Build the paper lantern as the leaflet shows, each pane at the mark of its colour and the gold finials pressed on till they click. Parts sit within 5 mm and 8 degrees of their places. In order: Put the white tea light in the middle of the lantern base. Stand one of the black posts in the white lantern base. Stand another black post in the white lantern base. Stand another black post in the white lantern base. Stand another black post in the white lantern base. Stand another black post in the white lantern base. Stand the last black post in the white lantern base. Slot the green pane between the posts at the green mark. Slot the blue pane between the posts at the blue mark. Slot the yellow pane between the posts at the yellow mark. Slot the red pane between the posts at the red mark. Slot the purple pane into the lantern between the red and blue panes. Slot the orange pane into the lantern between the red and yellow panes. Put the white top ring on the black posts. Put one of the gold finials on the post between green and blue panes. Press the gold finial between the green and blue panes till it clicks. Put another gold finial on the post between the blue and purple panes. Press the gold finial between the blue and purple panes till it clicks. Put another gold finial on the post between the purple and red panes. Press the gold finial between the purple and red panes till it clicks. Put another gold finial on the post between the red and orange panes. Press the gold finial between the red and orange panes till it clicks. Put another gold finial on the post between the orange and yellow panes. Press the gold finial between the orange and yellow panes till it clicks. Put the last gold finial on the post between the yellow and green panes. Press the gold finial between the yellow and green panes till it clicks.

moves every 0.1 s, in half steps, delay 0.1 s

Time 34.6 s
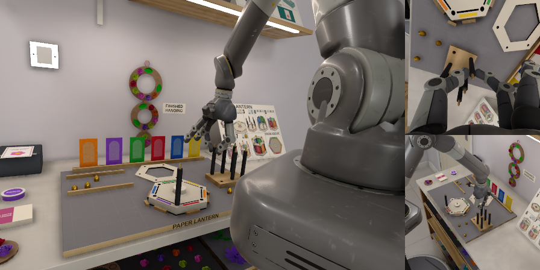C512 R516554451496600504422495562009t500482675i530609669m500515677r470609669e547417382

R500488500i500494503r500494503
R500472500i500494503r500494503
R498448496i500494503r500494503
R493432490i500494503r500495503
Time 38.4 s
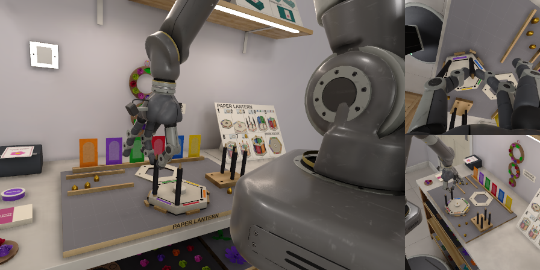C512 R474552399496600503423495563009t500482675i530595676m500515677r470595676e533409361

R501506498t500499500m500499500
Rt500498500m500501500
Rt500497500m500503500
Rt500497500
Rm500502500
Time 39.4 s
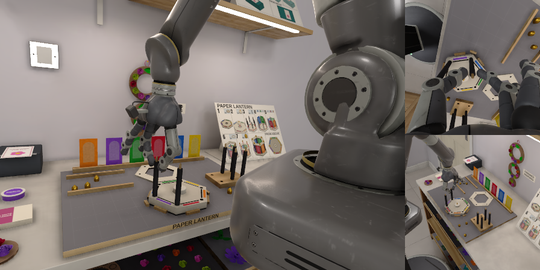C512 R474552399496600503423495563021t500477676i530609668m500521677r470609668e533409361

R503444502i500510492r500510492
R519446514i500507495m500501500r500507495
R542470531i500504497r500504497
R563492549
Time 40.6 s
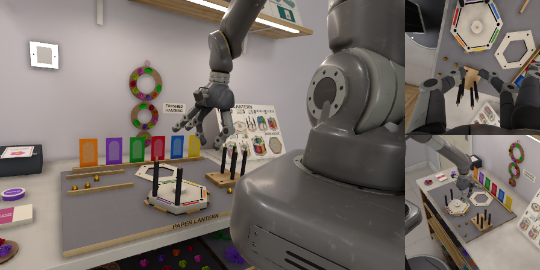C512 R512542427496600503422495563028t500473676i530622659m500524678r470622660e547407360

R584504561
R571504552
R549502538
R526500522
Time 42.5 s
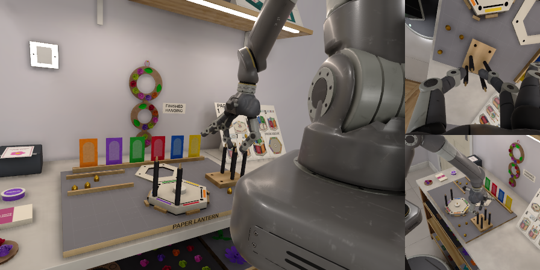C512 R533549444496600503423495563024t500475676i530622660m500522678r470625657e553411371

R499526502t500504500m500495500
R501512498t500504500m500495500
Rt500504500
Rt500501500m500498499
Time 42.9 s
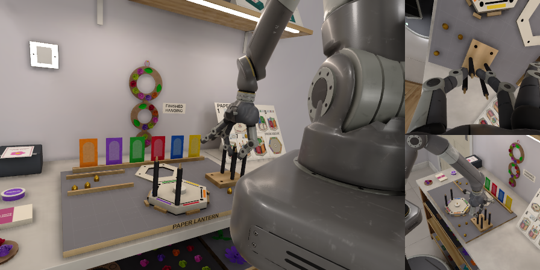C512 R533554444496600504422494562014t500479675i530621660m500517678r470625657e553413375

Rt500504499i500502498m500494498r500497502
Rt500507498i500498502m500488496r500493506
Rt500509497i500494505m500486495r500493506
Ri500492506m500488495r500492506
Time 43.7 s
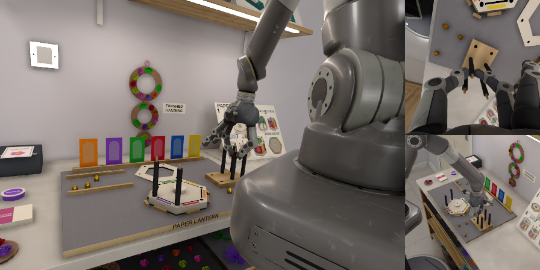C512 R533554444496600504422494562009t500482675i530610669m500514677r470611668e553413375

R500488500i500494503r500492505
R500476500i500495503r500492505
R498454499i500495503r500492504
R492438497i500494503
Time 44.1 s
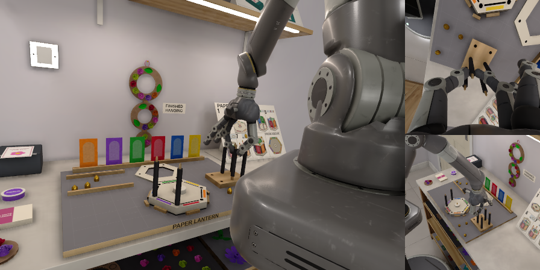C512 R533550444496600504422494562009t500482675i530604672m500514677r470601674e553412373

R474446488i500497502
R449466478i500498501r500497501
R428482470498500499500i500498501
R414490465i500499500
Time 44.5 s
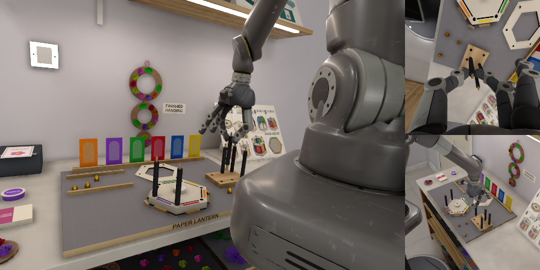C512 R525539440496600504422494563009t500482675i530600675m500514677r470596676e552408365

R409494461
R408496460i500499500
R408498460
R409502461i500497501
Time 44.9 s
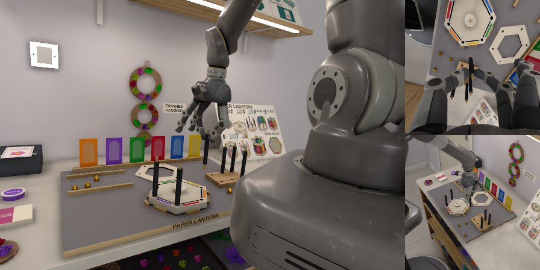C512 R505538431496600504422495563008t500482675i530598675m500514677r470595676e546407362

R411514462
R413524464
R414530465
R422528468
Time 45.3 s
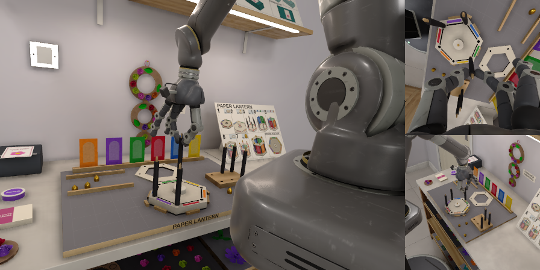C512 R485542423497600504422495563008t500482675i530595676m500514677r470595676e539409364

R443522473
R465512484
R483504493
hold
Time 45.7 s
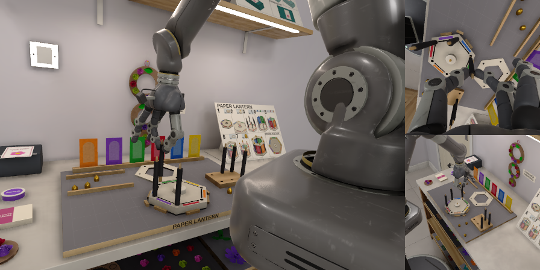C512 R474546418497600504422495562008t500482675i530595676m500514677r470595676e532412367

hold
hold
hold
hold
hold
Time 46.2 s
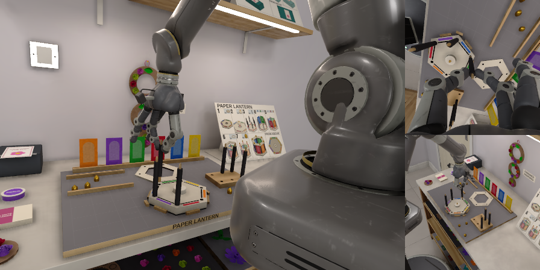C512 R473546418496600504422495562008t500482675i530595676m500514677r470595676e532412367

R500502500
R502504501
R502506501
R500508500
R500510500
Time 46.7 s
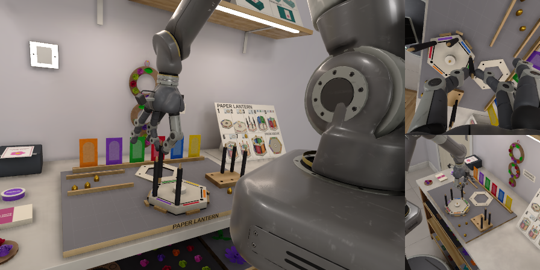C512 R474547418496600504422495563008t500482675i530595676m500514677r470595676e532412367

R500510500
R500508500
R500508500
R500510500
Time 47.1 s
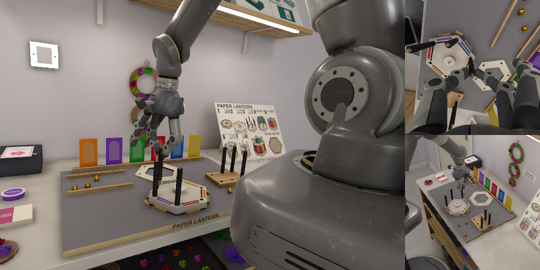C512 R474549418496600504422495562008t500482675i530595676m500514677r470595676e531413369

R500510500
R500510500
R500508500
R500508500t500504499m500494498
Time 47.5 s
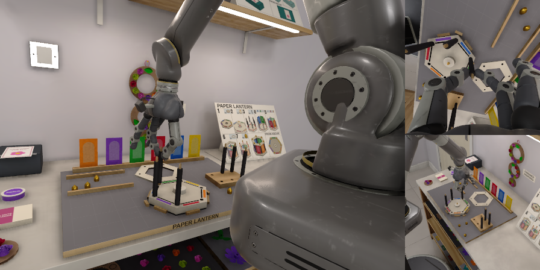C512 R474552418496600504422495562008t500482675i530595676m500514677r470595676e530414370

Rt500499500m500499500
R500502500t500499500m500501500
Rt500497500m500503500
Rt500497500m500504500
Rt500497500
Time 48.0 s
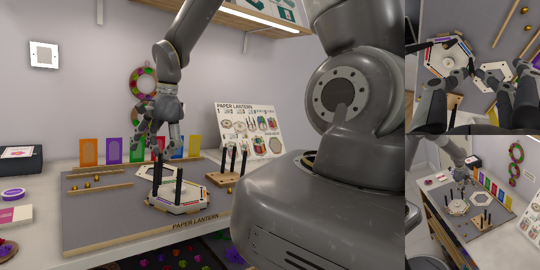C512 R474553418496600504422495563013t500480676i530595676m500516678r470595676e530414370

Ri500510495m500504500r500510495
Rt500498500i500519489m500504500r500519489
R500490500t500496500i500520488m500505500r500520488
R500476500i500517488m500504500r500518488
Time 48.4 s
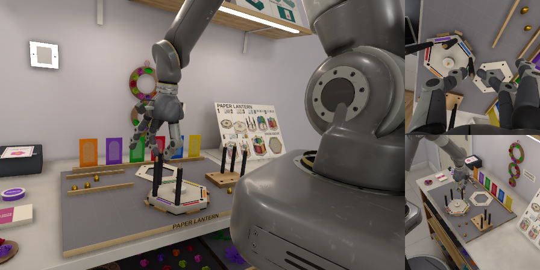C512 R474553418496600504422495562020t500477676i530604672m500520678r470604672e530414370

R500456500i500512491m500503500r500512491
R503444502i500508494r500508494
R519454514i500505496
R539476528r500502498
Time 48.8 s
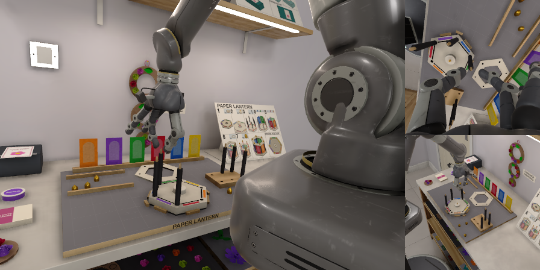C512 R474544418496600504422494562027t500474676i530623659m500524678r470622659e533411366

R560494544
R573502553i500501499r500501499
R578504557i500502498r500504496e530502520
R578504559
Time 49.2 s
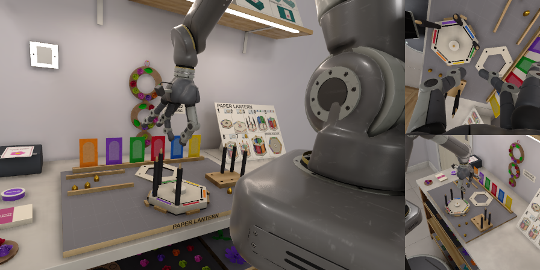C512 R486541427496600504422495562028t500473676i530623659m500524678r470621660e538410366

R579504558
R579504558
R579504558
R579504558
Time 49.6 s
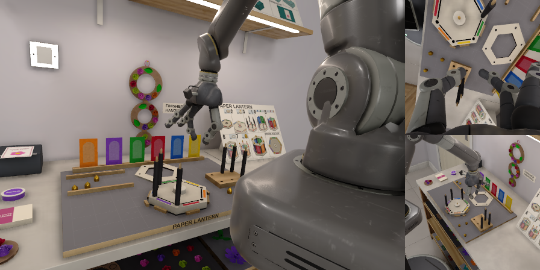C512 R503542440496600503422495562028t500473676i530623659m500524678r470622660e545411371

R576504555
R571504552
R555502543r500505496
R536502526
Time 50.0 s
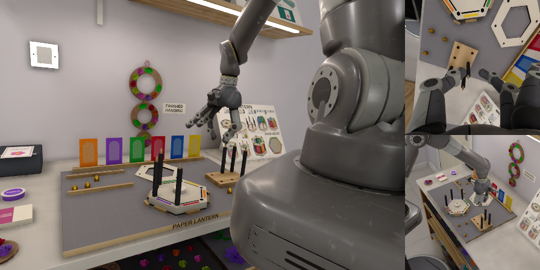C512 R521543453496600503422495562028t500473676i530623659m500524678r470622660e550414376

R516500512r500503497
hold
R500500500r500499500
hold
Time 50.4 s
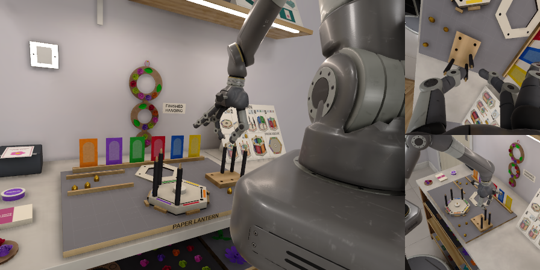C512 R525543456496600503422495562028t500473676i530623659m500524678r470625656e551415378

hold
Rr500501500
Rr500500501
Rr500500501
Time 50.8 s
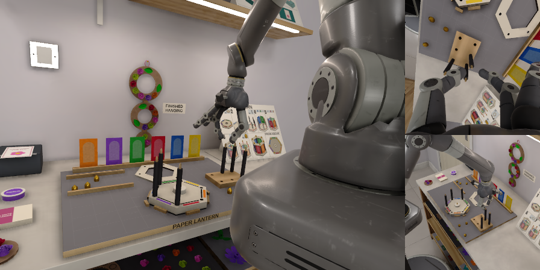C512 R526543456496600504422495562028t500473676i530623659m500524678r470626656e551415378

hold
hold
R500514500r500501499
R500530500t500504500i500502498m500496500
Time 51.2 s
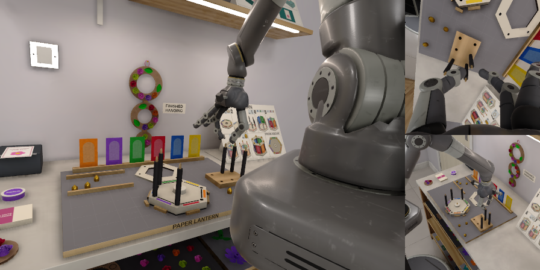C512 R526543456496600504422495562028t500473676i530623659m500524678r470623658e551415378

R500542500t500505500m500495500
R499544502t500505500m500495500
R498534499t500505500m500495500
R500518500t500505500m500495500
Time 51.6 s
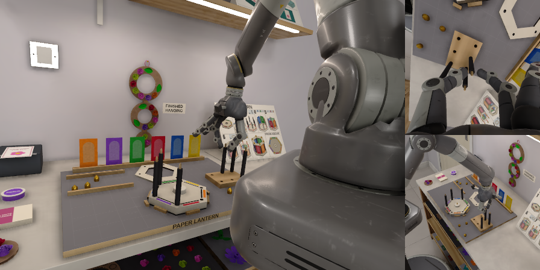C512 R525552456496600503422495563018t500478676i530622659m500520678r470623658e551417383

R501506498t500502499i500502498m500496499r500501499
Rt500502500i500503497m500498500
Rt500503499i500502498m500495498
Rt500507498i500499500m500490497r500498502
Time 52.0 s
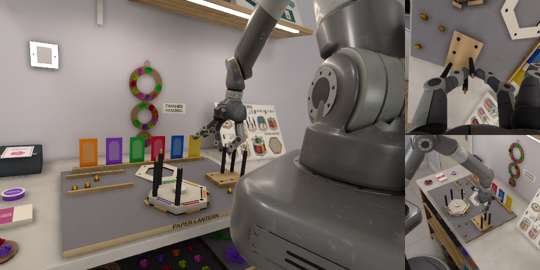C512 R525554456496600504422495562012t500481676i530621660m500516678r470623659e550418384

Ri500495504m500490496r500493506
Ri500493506r500491507
Rt500507498i500494504m500490497r500491507
Ri500496503r500493505
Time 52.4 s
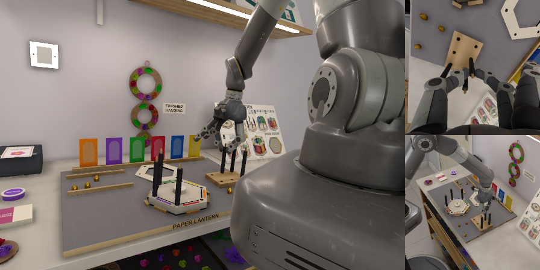C512 R525554456496600504422495562009t500482675i530613667m500515677r470615665e550418384

Ri500496503m500490496r500493505
Ri500494504m500489496r500495503
R500498500t500507497i500498502r500496502
R500486500m500489495r500498501
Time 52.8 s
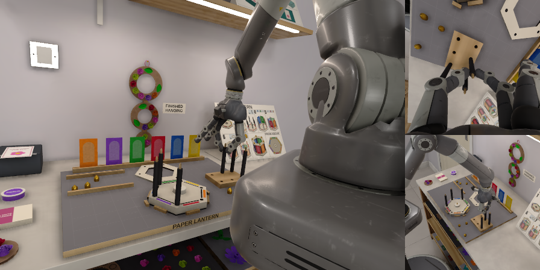C512 R525554456496600504422495562009t500482676i530607671m500515678r470607671e550418384

R500470500i500501499r500496502
R501448496m500488495r500494503
R499436487t500508497
R499448457m500487495r500495502
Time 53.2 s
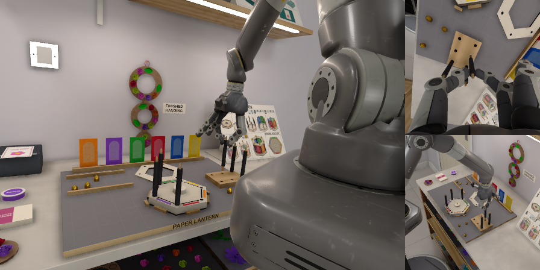C512 R525545456496600504422494562009t500482675i530604673m500515677r470602673e551416380

R494470426r500495502
R484484407r500495502
R474494400r500496502
R465498398499502502500
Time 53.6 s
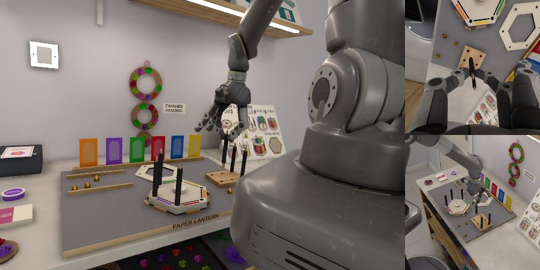C512 R523539439496600504422494562009t500483675i530603673m500514677r470596675e551408365

R459498401
R455496403
R454500404
R458520412
